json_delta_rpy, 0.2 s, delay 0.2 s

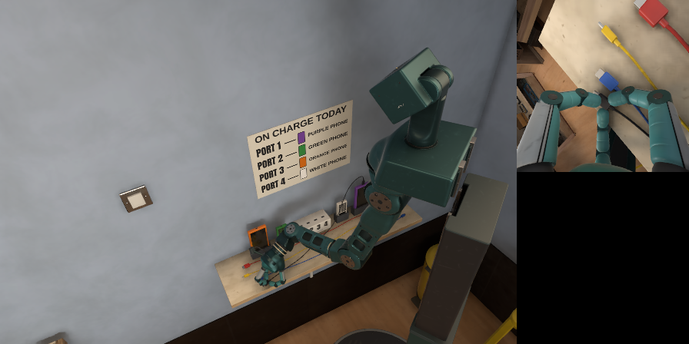R 467 120 4, 13 39 -91, -28 -87 -41, 16, tips 0 -12 136, 15 9 136, -16 9 136. Base. Camera -116 713 1285, 51 -57 -65, -81 -58 -12

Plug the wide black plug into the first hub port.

{"arm": {"grip": 0.08, "thumb": {"thumb_x": 0.0, "thumb_y": 2.4, "thumb_z": -0.1}}}
